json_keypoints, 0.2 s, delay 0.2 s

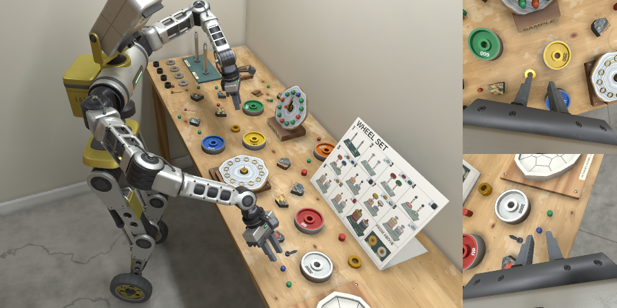R 623 -461 64, 52 -28 -81, -48 -88 0, 25. L 450 176 158, 24 0 -97, -1 -100 0, 33. Base. Camera 541 -1175 1088, -6 74 -66, 99 10 2
{"right": {"points": [560.8, -427.3, 161.1, 633.7, -441.4, 64.1, 612.2, -480.9, 64.2]}, "left": {"points": [421.3, 175.4, 274.2, 449.3, 149.4, 157.4, 449.7, 202.0, 157.6]}, "base": [0.0, 0.0, 0.000]}

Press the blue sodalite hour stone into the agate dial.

{"right": {"points": [563.5, -428.8, 153.7, 636.9, -443.1, 57.2, 615.3, -482.6, 57.1]}, "left": {"points": [401.2, 244.3, 287.6, 436.1, 218.4, 172.6, 436.5, 271.0, 173.0]}, "base": [0.1, 0.0, 0.000]}
